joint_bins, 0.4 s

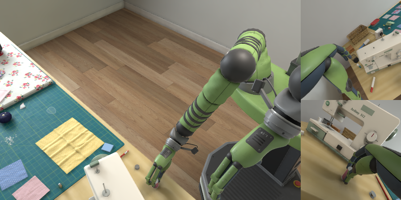R joints -37 76 -41 118 -2 -63 24, 660 -113 35, 44 9 -90, 88 18 44, 26, tips 15 22 147, 23 62 144, 6 63 144. L joints -18 14 -2 93 -37 45 29, 654 192 503, 0 0 -100, -100 0 0, 118, tips 15 27 141, 23 -110 144, 6 -110 144. Torso joints 527. Camera 973 336 1041, -39 -59 -70, -82 58 -3

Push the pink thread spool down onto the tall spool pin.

113 98 117 140 115 147 130 23 128 128 128 128 128 128 128 128 128 128 128 128 128 128 128 128 255 128 128 128 128 128 128 128 128 128 129
